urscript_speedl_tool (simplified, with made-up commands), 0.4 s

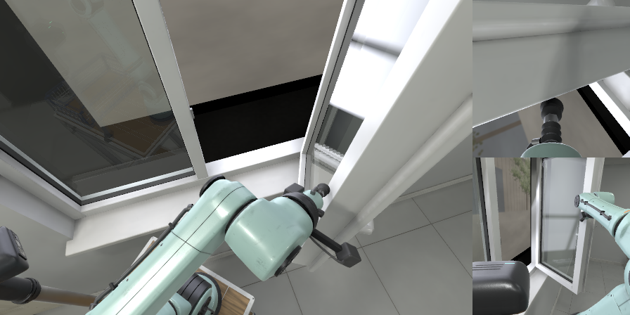R 147 437 214, 63 50 60, -21 85 -49, 40. Camera 1987, -4 83 56, 100 5 0

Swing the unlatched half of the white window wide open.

speedl(in_tool([0.126, -0.007, 0.058, 0.00, 0.00, 0.00]), a=5)
rq_move(0)
